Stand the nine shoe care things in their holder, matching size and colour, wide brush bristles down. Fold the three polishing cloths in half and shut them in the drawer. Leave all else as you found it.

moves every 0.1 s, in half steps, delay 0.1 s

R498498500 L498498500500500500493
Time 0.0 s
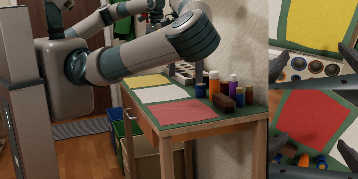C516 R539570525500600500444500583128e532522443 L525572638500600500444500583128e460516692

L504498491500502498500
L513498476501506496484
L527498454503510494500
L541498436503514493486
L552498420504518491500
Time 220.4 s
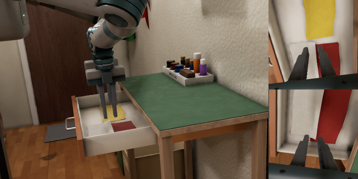C516 R471596519500600500598500522024e493499444 L463597565501600500597500522024e462516648

hold
R490498510 L497494512500500500503e502486509
R479496520 L498488526500500500507e497480522
R464494533 L500480545
R453494543 L501478560500500502505
R445494551 L501472570
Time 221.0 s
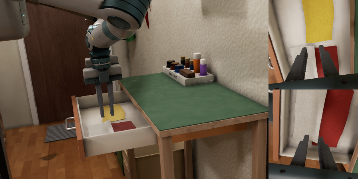C516 R467596523500600500598500522024e495500448 L463595570500600500597500522036e461513652

R443492553 L502470574500500500504
R439492554e513530577 L501470576
R439492554 L501470576502500500505
R441492554 L503470577
R441494554 L504470575500500500505
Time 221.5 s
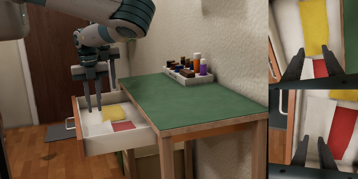C516 R454595535501600500598500522024e497508465 L464588587500600500597500522045e455506668

R441494554 L504470575
R439494552502500502500 L506470575500498500510
R436498547e491532576 L512474574502490500500
R432504540501500504500 L516476573502478500510
R429510533499500504500 L523478573502470500500
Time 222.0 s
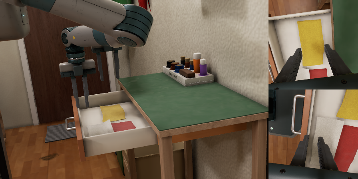C516 R441594547500600500598500522024e497516483 L466582604500600500597500526070e445497682

R426512528499500506500 L524478573500468500510e456470541
R427516524499500506500 L527478572500468500500
R434524522 L525478571500468500510
R450540513500500500500 L527480572500466500500
R466552507501500496500 L525480571502468500507
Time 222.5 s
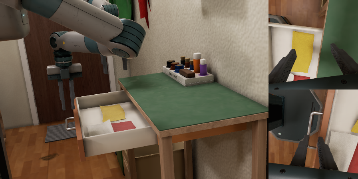C516 R425598554496600499598504522024e491527498 L472578621499600500587501549090e434491692

R481556502504498493500 L524480567502470500500
R492554498505500489500 L520482556502474500503
R497540497505500489500 L515486542500480498500
R498524498503500488500e490512510 L510490529500486498500
R498510500 L507494516
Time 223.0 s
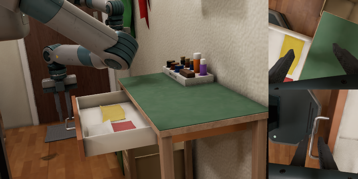C516 R422610555503600501598497522024e485536500 L477574634499600500575500566100e426488698

hold
hold
hold
hold
hold
